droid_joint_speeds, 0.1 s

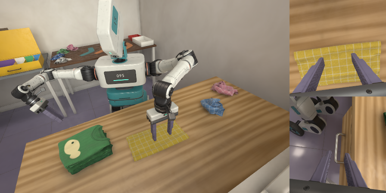R joints 99 103 -91 108 -57 92 -106, 308 -401 834, 4 54 -84, 90 34 26, 34. L joints 124 30 -120 75 -59 87 58, 538 219 900, 0 0 -100, 37 -93 0, 71. Torso joints 192. Base. Camera 977 151 1450, -81 0 -59, 4 100 -6

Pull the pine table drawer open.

[-0.16, 0.04, -0.21, 0.13, -0.06, -0.37, -0.13, 0.73, 0.01, 0.01, 0.00, 0.02, 0.00, 0.00, 0.01, 0.44, 0.000, 0.000, 0.000, 0.00]
